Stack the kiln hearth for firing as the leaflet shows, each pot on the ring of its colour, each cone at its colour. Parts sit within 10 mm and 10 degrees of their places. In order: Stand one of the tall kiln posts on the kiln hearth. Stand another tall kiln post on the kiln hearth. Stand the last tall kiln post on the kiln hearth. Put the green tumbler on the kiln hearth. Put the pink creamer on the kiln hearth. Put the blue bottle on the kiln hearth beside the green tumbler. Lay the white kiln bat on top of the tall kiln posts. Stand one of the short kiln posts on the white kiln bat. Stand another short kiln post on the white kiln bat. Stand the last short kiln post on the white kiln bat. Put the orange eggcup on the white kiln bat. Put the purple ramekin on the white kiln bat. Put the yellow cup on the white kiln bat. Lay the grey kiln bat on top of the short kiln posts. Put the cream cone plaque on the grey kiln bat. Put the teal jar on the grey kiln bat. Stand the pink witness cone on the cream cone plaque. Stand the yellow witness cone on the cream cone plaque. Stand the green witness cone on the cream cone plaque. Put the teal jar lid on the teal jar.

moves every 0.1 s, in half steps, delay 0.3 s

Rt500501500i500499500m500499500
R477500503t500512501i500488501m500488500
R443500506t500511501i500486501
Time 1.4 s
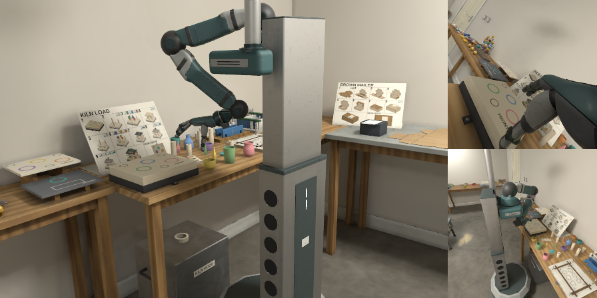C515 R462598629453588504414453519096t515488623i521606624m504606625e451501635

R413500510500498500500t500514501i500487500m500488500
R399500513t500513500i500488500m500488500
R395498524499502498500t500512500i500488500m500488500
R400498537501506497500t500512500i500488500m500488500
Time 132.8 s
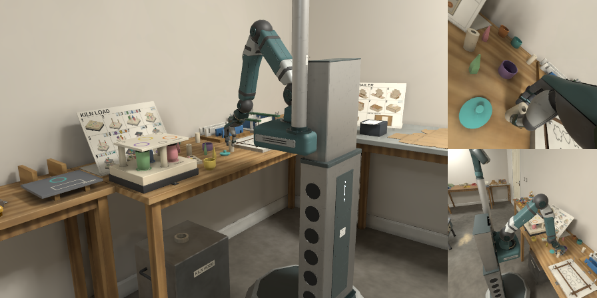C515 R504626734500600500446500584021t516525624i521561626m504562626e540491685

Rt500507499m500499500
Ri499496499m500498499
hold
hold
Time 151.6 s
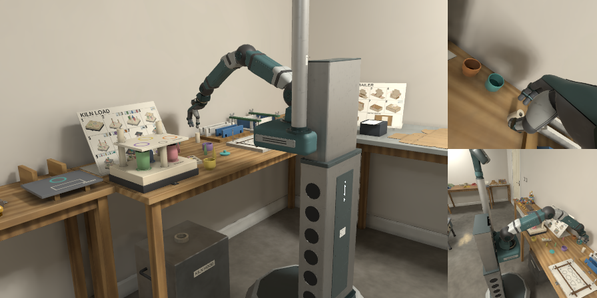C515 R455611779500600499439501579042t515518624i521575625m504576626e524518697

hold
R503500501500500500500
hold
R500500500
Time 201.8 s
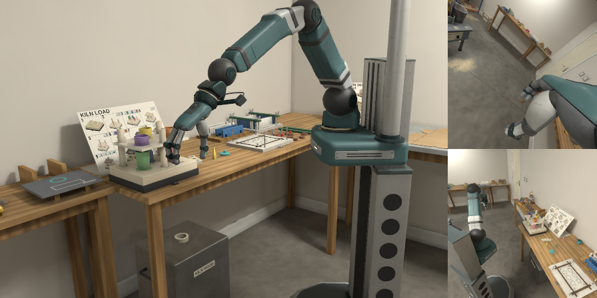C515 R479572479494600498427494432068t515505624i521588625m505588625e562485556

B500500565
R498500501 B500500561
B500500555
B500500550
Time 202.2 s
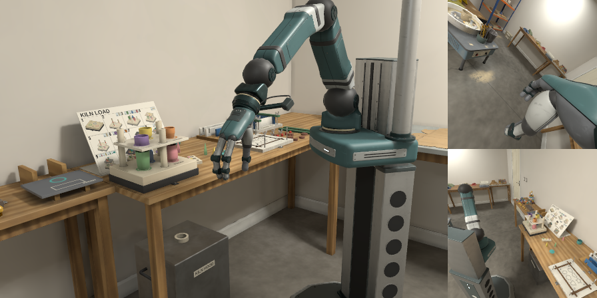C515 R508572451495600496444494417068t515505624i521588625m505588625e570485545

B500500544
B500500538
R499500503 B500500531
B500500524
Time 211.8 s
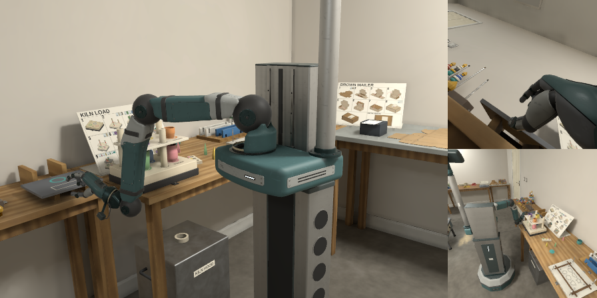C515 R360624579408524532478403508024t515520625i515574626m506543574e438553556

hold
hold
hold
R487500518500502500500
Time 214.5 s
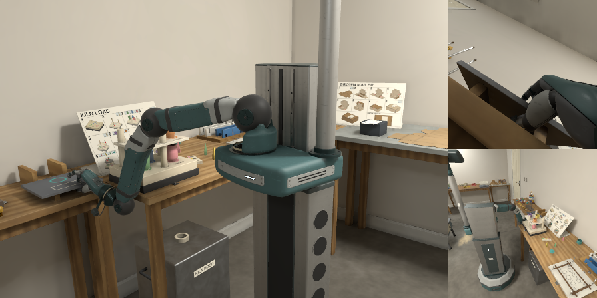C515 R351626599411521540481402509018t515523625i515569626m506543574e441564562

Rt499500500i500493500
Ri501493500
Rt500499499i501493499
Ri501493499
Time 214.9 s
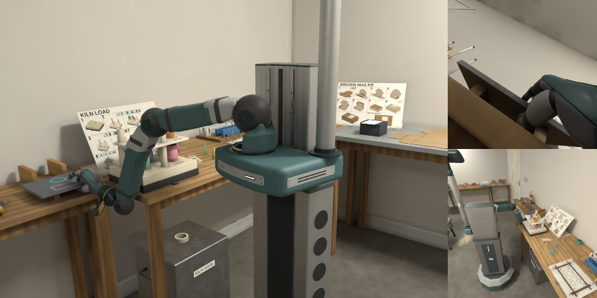C515 R351627599411521540481402509011t515527625i516562626m506543574e441565562

Ri500494500
Rt500505499i500498499
Rt501516497i502489495m500500498
Rt502527491i504479488m500500497
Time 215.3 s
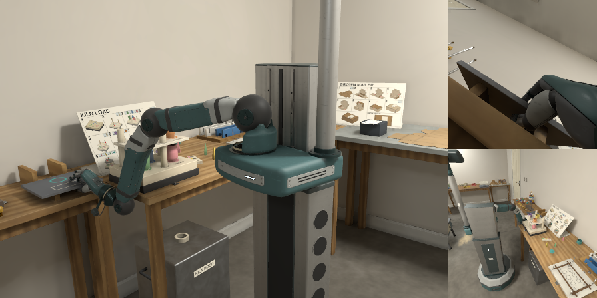C515 R351626599411521540481402509008t515526624i517554625m506543574e441565562

Rt504534486i506474484m500500497
Rm500500497
Rt503533486i505474485m500500497
Rt504533486m500500497
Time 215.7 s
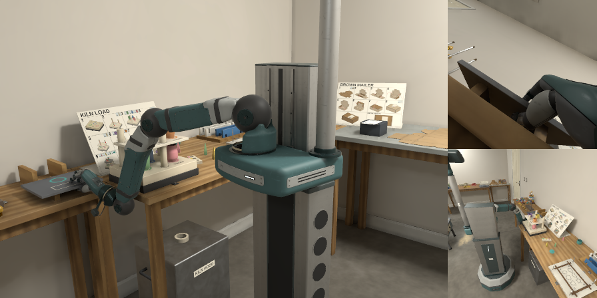C515 R351627599411521540481402509001t515530624i518549623m506543571e441565562

Rm500500497
R499498498m500500497
hold
R502492499501500502500t504534485m500500497
R504484498504500507500
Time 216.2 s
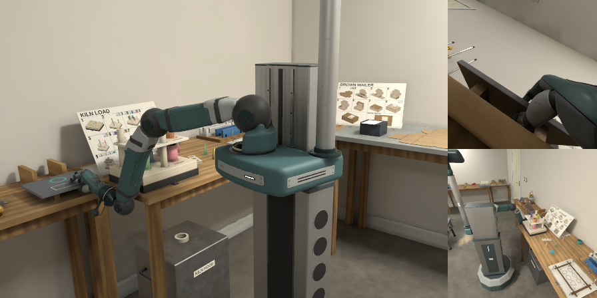C515 R351627599411521540481402509001t515530624i517548624m506544568e441565562

R505474497506500512500
R506466495508500516500i505476485m500501498
R504458491509500518500
R504450487508498521500
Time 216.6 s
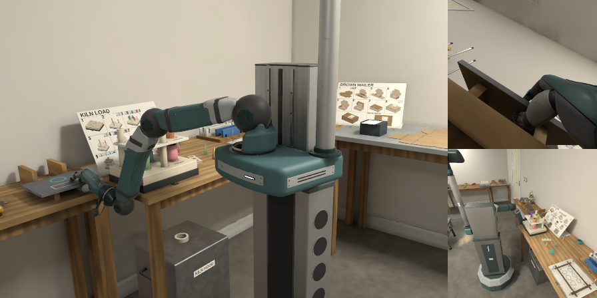C515 R351626599410518540484402508002t516529624i518548623m506544565e441565562

R504448487508498521500i505479487
R504450487507498519500
R504462489505498515500
hold
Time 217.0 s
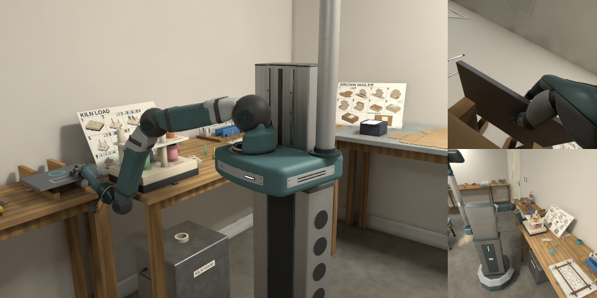C515 R352617597409506540495400502003t516527624i518546623m506546565e441564562

hold
hold
R502494499502500504500
hold
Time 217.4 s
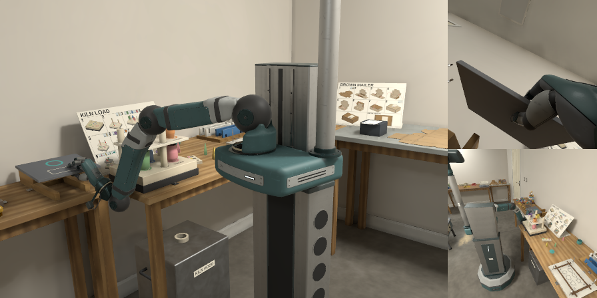C515 R352610595408496539503400499003t516527624i518546623m506546565e441562561

R502496499502500504500
hold
R503496501502500504500
R499486485502498504500
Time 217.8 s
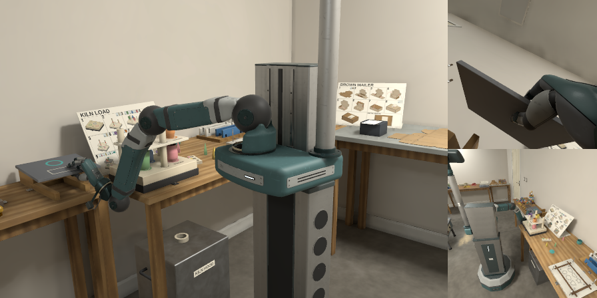C515 R352610594408496539504400498003t516527624i518546623m506546565e441562561

R496470457502494504500
R493456434500490504500i504480487
R492452426500488504500
R491452424502488504500
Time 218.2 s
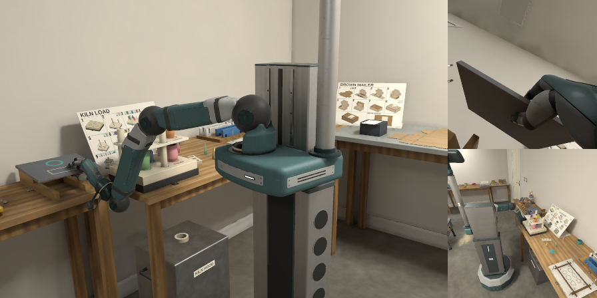C515 R352609593408495539504400498004t515527624i518546623m506546565e440562560

R490452422502488504500
R492450421500486504500
R492452421500486504500
R492452421502486504500
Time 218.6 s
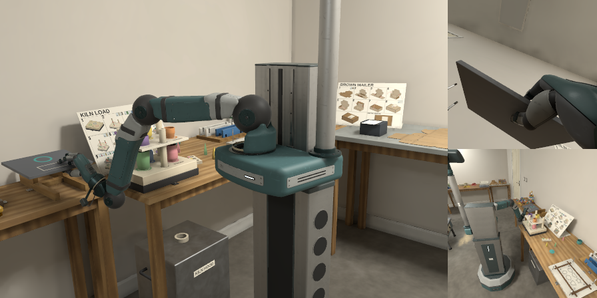C515 R350600578405495531504400498003t516527624i518546623m506546565e438551554

R490452422501486502500
R490452422501486502500
R492452421502486504500t505537484i504480488
R492450421502486504500
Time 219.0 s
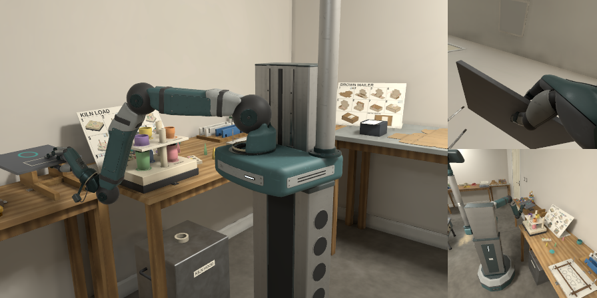C515 R348591561402495521505400499003t516528624i518546623m506546565e436541545

R493452423500486504500
R493452423500486504500
R492452421501486502500
R492450421502486504500
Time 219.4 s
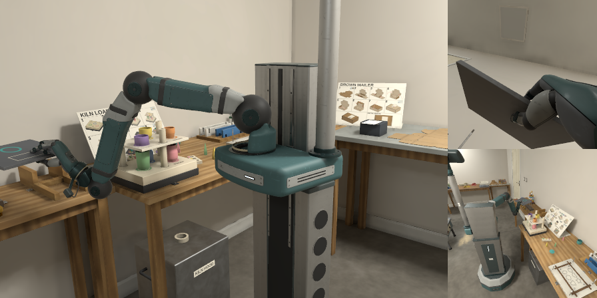C515 R346581543401495512505400499003t516528624i518546623m506546565e437532537

R493452423500486504500
R493452423499486503500
R493452423501488502500
R493456429502488504500
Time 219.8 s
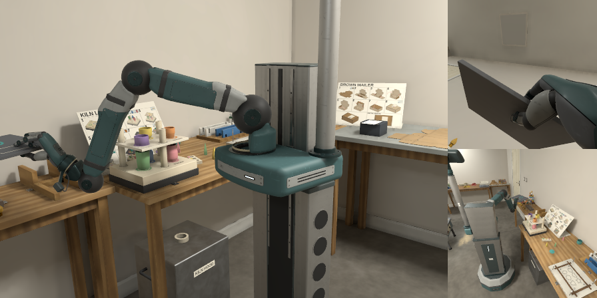C515 R343571526400495502505400500003t516528624i518546623m506546565e439525529

R495464442500490504500
R496474462i504481489
R498486483499496503500
R503494496499498503500
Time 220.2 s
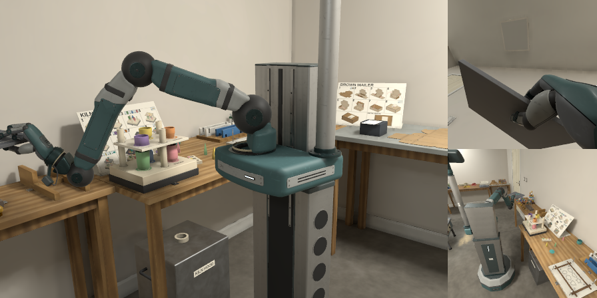C515 R341562510400495493505400500003t516528624i518546623m506546565e441519522

R503496501
hold
hold
hold
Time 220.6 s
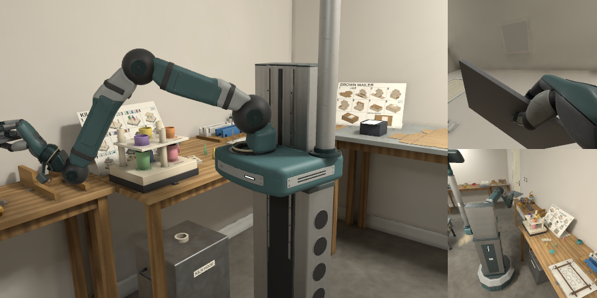C515 R341559505401495489505400500003t516528624i518546623m506546565e442517519

R504494503
hold
hold
hold
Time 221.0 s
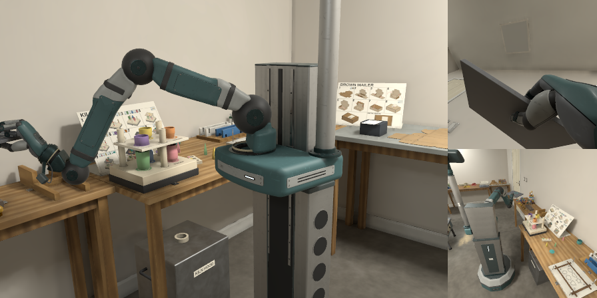C515 R341559505401495490505400500003t516528624i518546623m506546565e442517519

hold
B495500496
B486500489
B475500481
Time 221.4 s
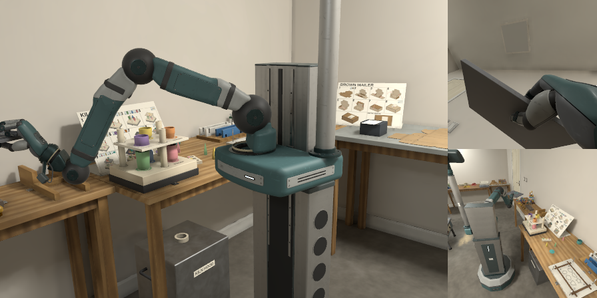C515 R341559505401495490505400500003t516528624i518546623m506546565e442517519

B465501473
R504494504 B457501466
R504494504499500503500 B449502461
B443502457
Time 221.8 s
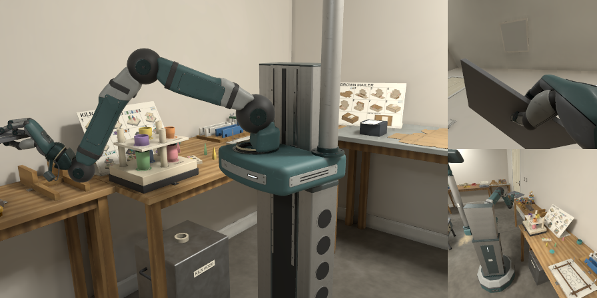C515 R345559513400495492505400500003t517528624i518546623m506546565e447517525

R504494504 B438503453
B435503451
B433503450
B433503451
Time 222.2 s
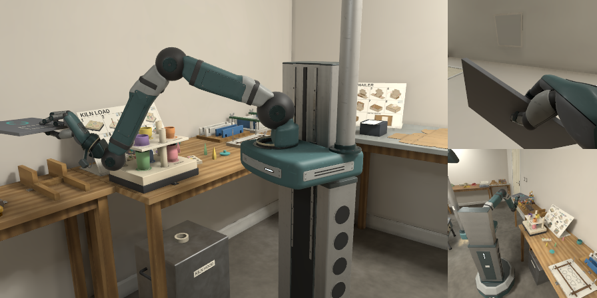C515 R362559547400495504505400500003t517528624i518546623m506546565e464517547

B435503451
B438503453
Rt503537483i504481489 B444503458
B449502463
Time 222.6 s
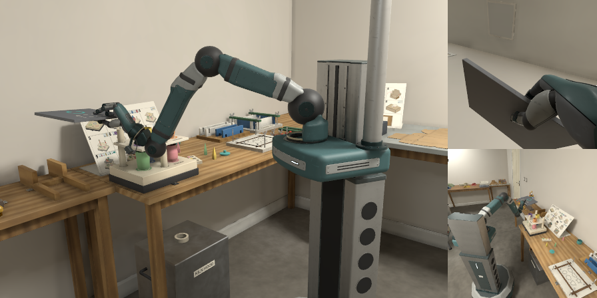C515 R391559588402495520505400499003t517528624i518547623m506546565e492517572

B457502469
B465501474
R499496498 B475501482
B484501489
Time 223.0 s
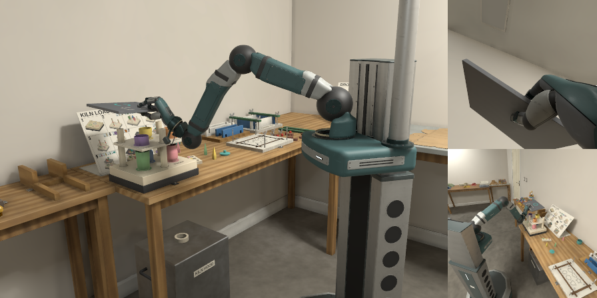C515 R421559620406495533505400498003t516528624i518547623m506546564e518517590

R498496496
hold
hold
hold
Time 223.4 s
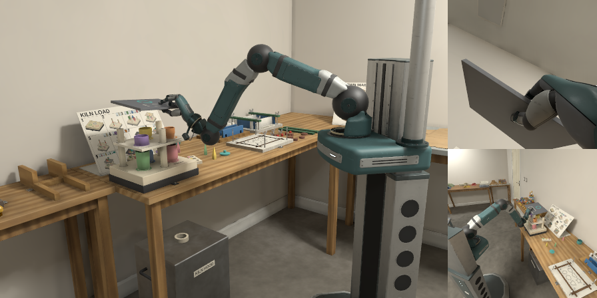C515 R436559633408495538504400498003t516528624i518547623m506546564e532517598

hold
hold
hold
hold
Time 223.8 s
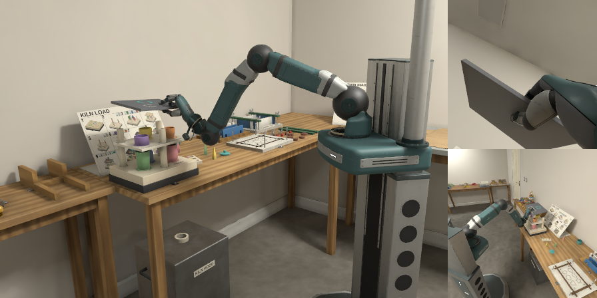C515 R436559633408495538504400498003t516528624i518547623m506546564e532517597

R502502499501500502500
R497530495502502495500
R493558490503504487500
R492564488504504485500
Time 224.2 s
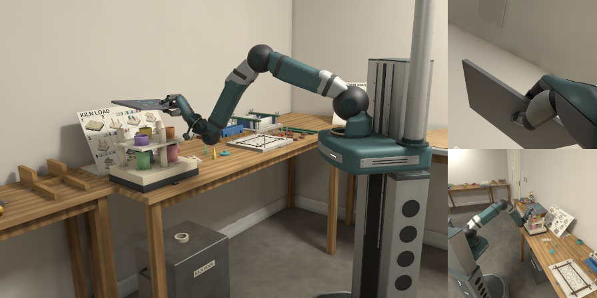C515 R436559633408495538504400498003t516528624i518547623m506546564e532517598

R495550491503502487500i504482490
R500526496
R501506497
hold
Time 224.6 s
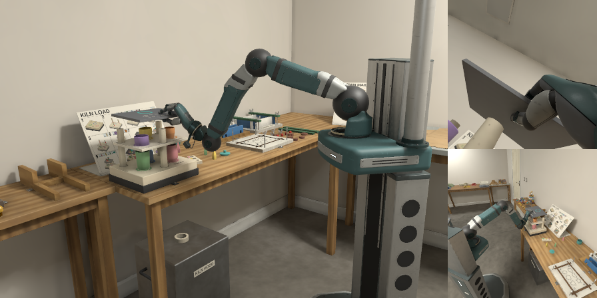C515 R435570632409503540495400497003t516528624i518547623m506546564e530521597

hold
hold
hold
hold
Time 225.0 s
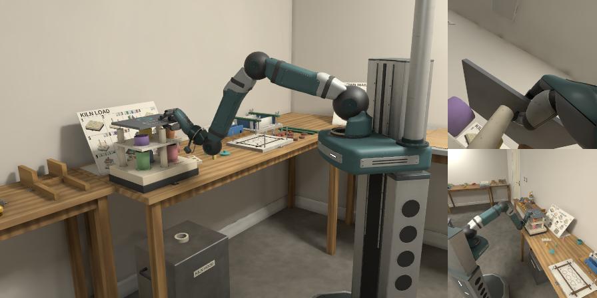C515 R434574631409506541492400497003t516528624i518547623m506546565e529523597

R503504501
R503512501
R503512501
R503508501502500504500
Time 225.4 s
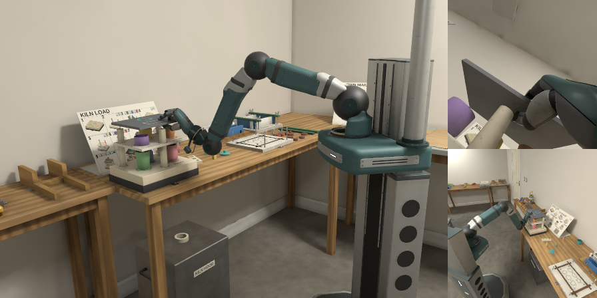C515 R434574631409506541492400497003t516528624i518547623m506546565e529523597

R502506499
R502504499
hold
hold
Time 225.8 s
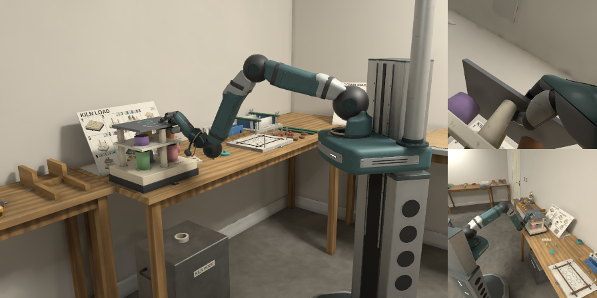C515 R434577631409506541492400497003t516528624i517547623m506546565e528526598

hold
hold
Rt500517495i499503501m500500501
Rt497479500i499508501m500500501
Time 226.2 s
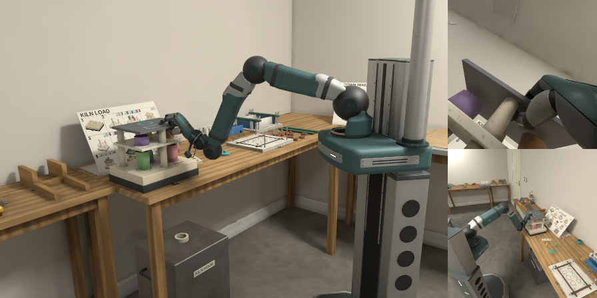C515 R434578631409506541492400496003t516528624i518547623m506546565e528527598

Rt497476500i499508501m500500499
Rt498477500i499508501m500500499
R500506500499500498500t499490499i499509501
Rt500500499i502509501
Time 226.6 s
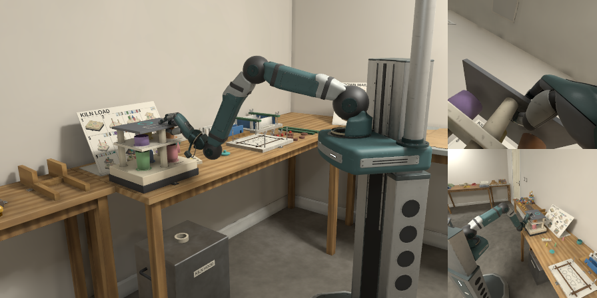C515 R434578631409506541492400496008t516525624i517550624m506547565e528526598

Rt500505500i503509500
Rt500505501i503510501
Rt500504501i502511501
Ri502508500
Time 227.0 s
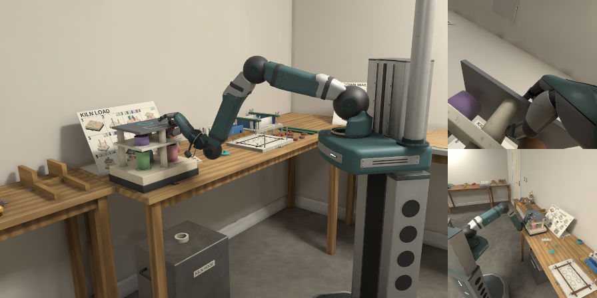C515 R434578631409506541492400496033t514505624i517560625m506547565e528527598

hold
hold
hold
hold
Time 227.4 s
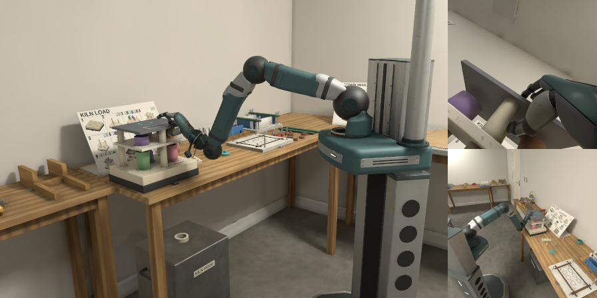C515 R435578631409506541492400496034t513510625i520572626m506547564e528527598

R512498496499500494500
R527496491495500487500
R551494481495500487500
R569496472495500489500
R569498472495500489500
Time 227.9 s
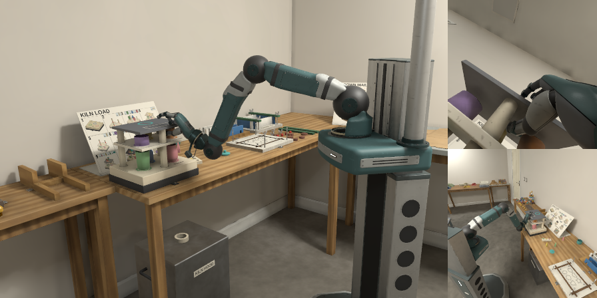C515 R435578631409508541490401497034t514511625i521574625m506547564e528525598

R557498476497500490500
R533500486
hold
hold
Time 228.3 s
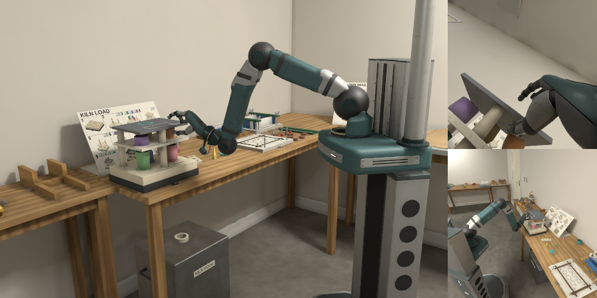C515 R449578625410518540481402501034t514511625i521574625m506547564e533514596

hold
R500498500 B500500501
B503500509
B509500523
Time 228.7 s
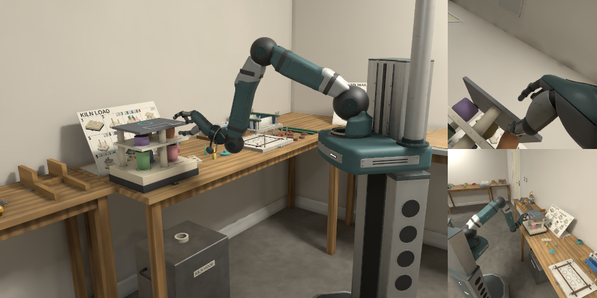C515 R453578624411520540479402501034t514511625i521574625m506547564e534511595

B516500537
R498502496 B522501546
B526501553
R499500498 B528501556
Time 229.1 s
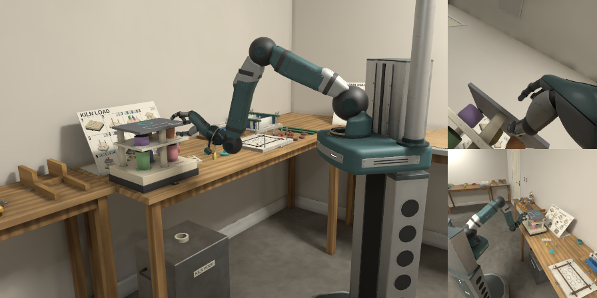C515 R449578616409520536479402500034t513511625i521574625m506547564e532511591

B528501558
B527501557
B524500551
B519500541
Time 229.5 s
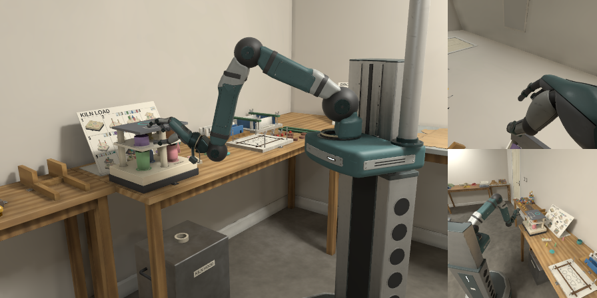C515 R432578582404520519479402496034t514511625i521574625m506547564e518511572

B513500530
R501498502 B507499517
R502498504
hold
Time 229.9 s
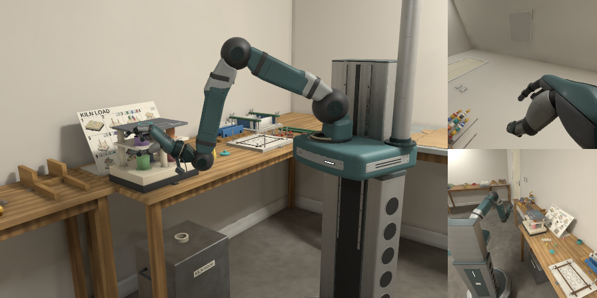C515 R422578548402520502480402493034t513511625i521574625m506547564e509511553

hold
R499500498
hold
hold
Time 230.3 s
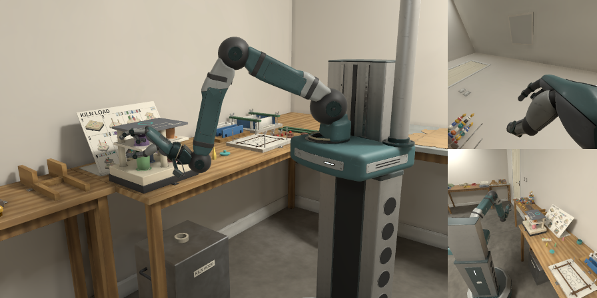C515 R421578543402520500480402492034t513511625i521574625m506547564e507511550

hold
hold
hold
hold
